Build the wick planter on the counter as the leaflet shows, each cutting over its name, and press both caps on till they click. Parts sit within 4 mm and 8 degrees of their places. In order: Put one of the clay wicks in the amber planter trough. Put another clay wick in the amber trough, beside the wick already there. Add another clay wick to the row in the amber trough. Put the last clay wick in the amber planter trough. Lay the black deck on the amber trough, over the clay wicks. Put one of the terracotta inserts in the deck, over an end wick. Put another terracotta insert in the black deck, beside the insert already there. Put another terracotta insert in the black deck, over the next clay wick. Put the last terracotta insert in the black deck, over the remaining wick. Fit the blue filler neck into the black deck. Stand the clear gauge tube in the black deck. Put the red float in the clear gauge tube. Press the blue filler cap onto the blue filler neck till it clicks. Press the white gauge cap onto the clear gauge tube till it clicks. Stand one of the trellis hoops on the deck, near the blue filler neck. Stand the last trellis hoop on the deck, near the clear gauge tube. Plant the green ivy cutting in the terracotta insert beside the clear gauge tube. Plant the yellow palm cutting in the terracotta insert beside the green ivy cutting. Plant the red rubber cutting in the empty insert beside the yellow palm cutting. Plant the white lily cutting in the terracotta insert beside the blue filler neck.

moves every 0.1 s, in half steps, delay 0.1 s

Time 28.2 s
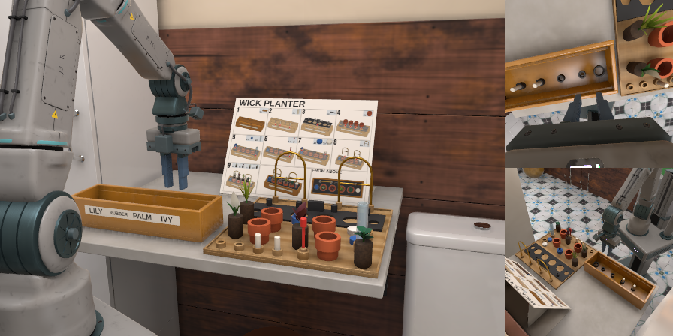C515 R462575498499600501589502455028e432471430

R595488441
R597490440
R597498440
R597506440
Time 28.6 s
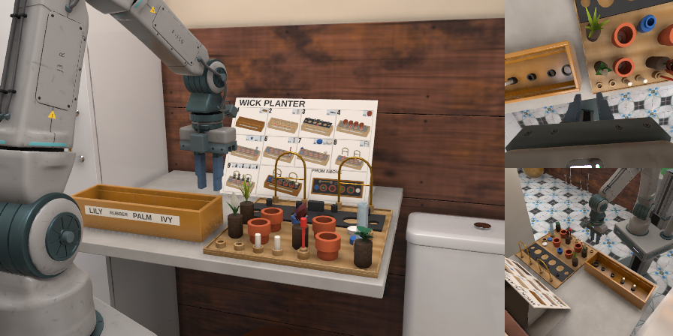C515 R482573486499600501589502455028e437470426

R593522442
R586542447
R567560460
R539568477e530522537
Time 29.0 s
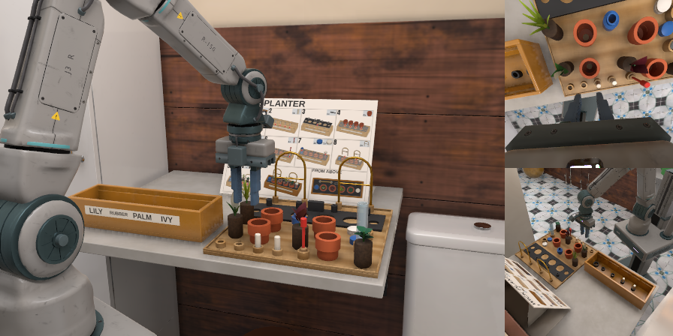C515 R500581475499600501589502455028e445472429

R517558490e521518533
R504540498
R501520498
R498510499
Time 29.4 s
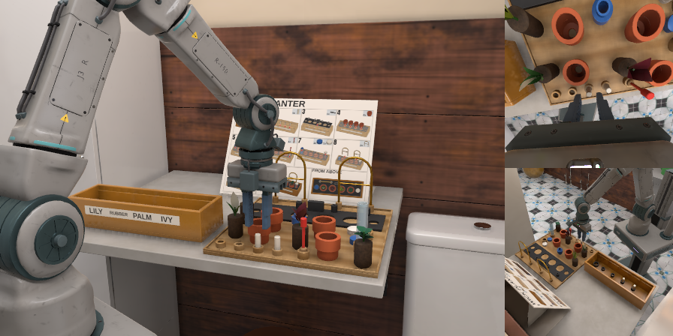C515 R502591474499600501589502455028e448475434

R499504502
hold
hold
R500500500
hold
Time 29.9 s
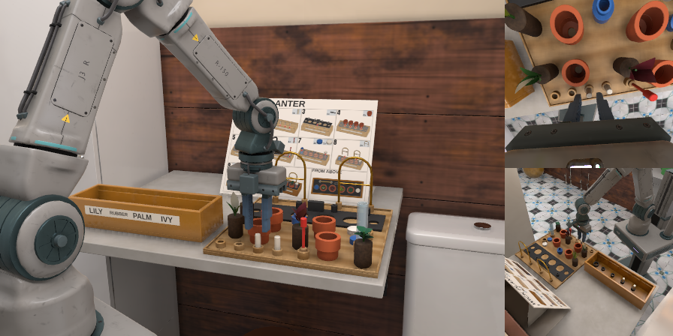C515 R502591474499600501589501455028e448476434

hold
R501512498
R501524498500500497500
R500530500
R500526500
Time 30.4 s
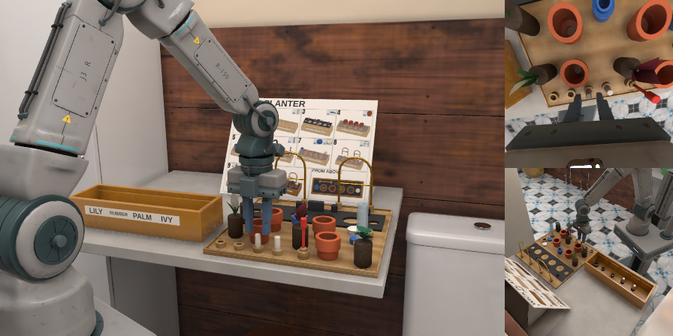C515 R502594474500600501589501455028e449476435

R500520500
R500512500
R498506499
hold
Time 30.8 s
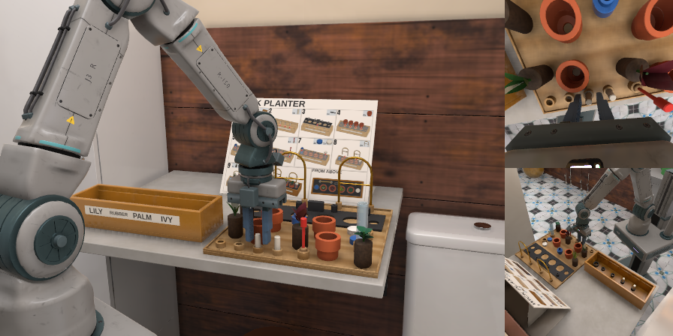C515 R502598474500600501589500455028e451478438

hold
R502500501500500500472
hold
R500500500
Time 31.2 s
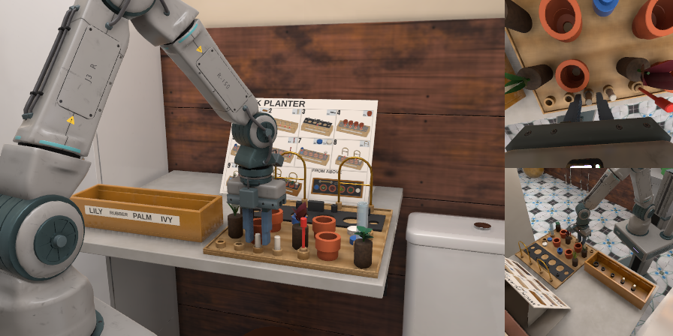C515 R502598474500600501589500455011e451478438

hold
hold
hold
R500480500
R499458502
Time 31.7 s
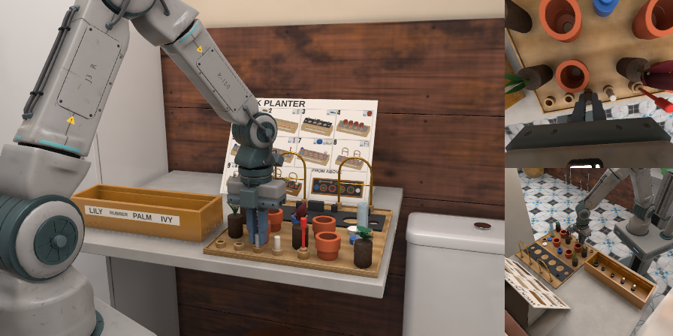C515 R502598474500600501589500455011e450477437

R494430505
R485416511
R463412523
R443420537
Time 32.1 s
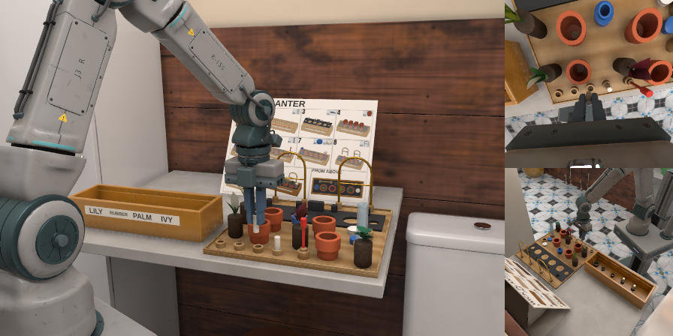C515 R500583475500600501589500455011e443472429

R425442551499498502500
R413466560
R408490564
R405504564500498500500
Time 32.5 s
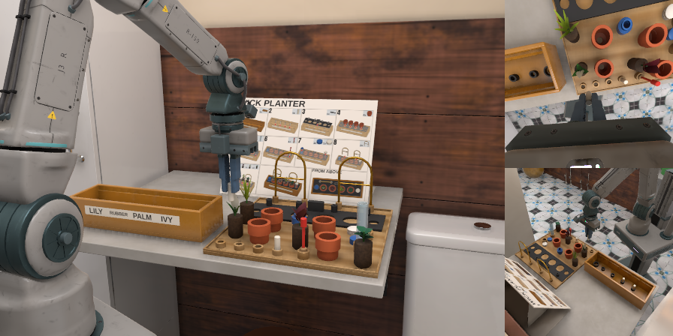C515 R484572486500600500590500456011e436470427

R405514564
R407520563500498500500
R407526563
R407528563502498501500
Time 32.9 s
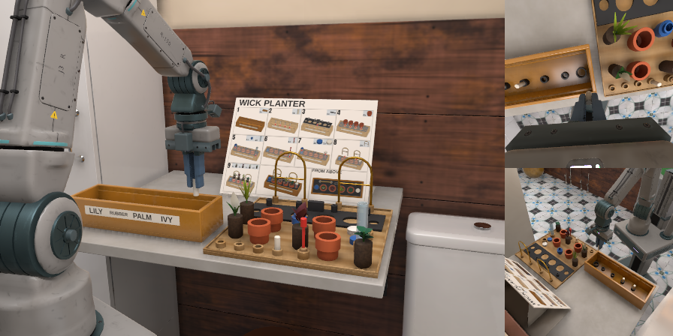C515 R464575499500600499590500457011e432472433

R409534562502496501500
R415540559
R433546547
R453550530
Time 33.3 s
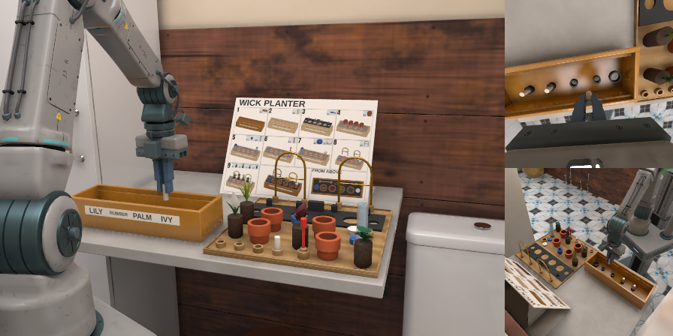C515 R445583512500600500591500459011e428476443

R478540513
R494526505
R500514500
hold
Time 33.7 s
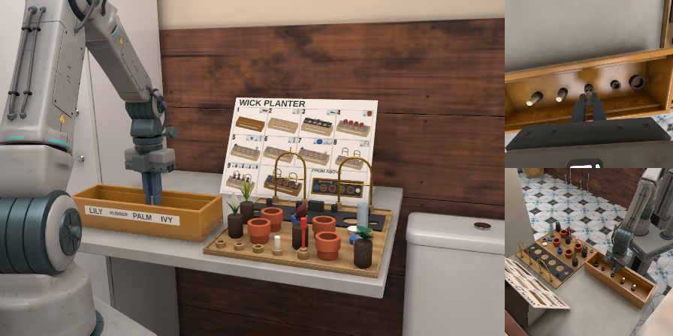C515 R441590515500600500591500458011e427478447

R500502500
hold
R500502500
hold
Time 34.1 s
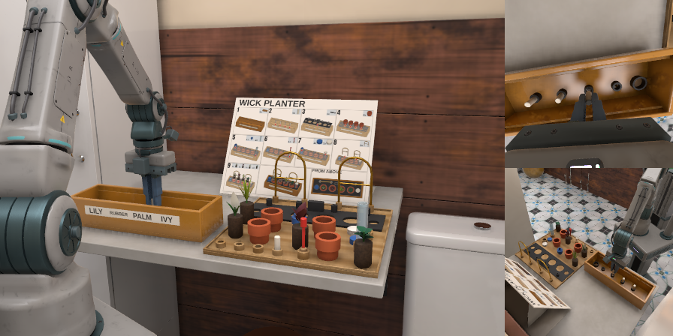C515 R441591515500600500591500458011e427478447

hold
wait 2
R501508498
R501516498e494504508
R501520498
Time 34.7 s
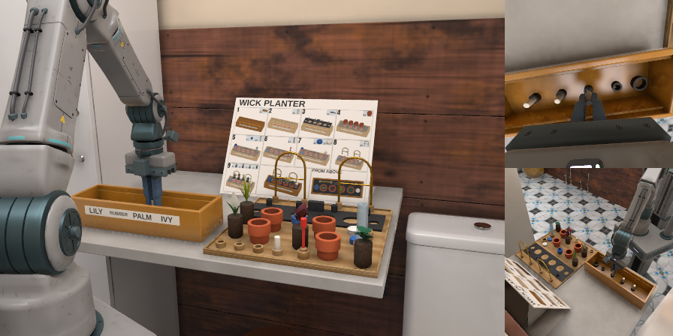C515 R441593514499600500591500458011e427479448

R500518500
R501518498
R501518498500500500500
hold
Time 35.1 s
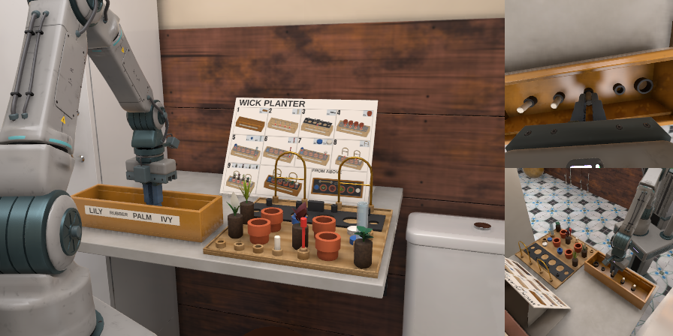C515 R441597515499600500591501458011e427480450

R500504500
hold
hold
R500502500500500500513
hold
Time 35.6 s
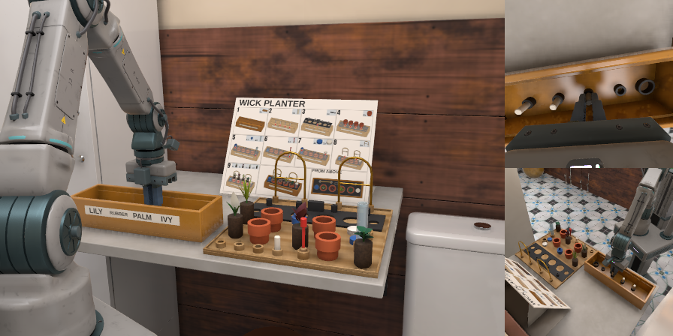C515 R441597515500600500591501458011e427480451

hold
hold
R500488500
R500468500
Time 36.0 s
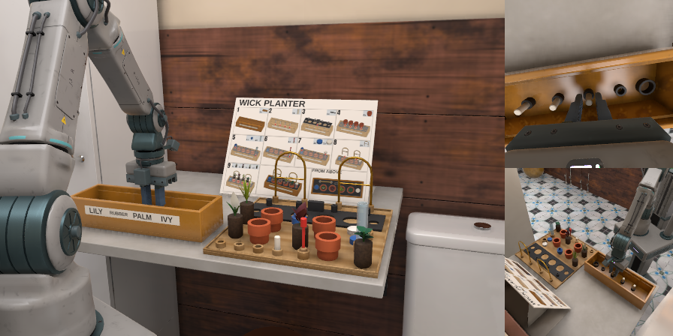C515 R441597515499600500591501458024e427480450

R509444494
R523424485
R545422473500500500504
R564434457
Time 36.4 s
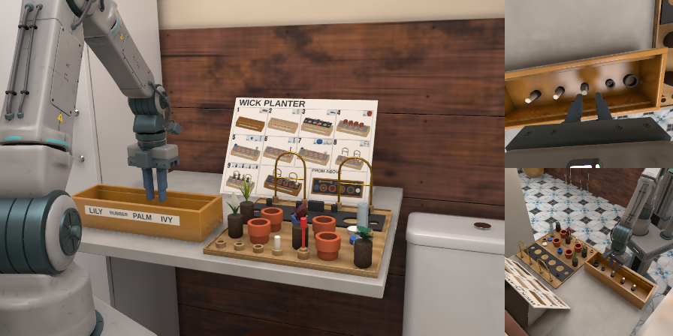C515 R446583512500600501591501459028e428475441

R581452448499502502500
R590466442
R593476442
R591482440500502500500
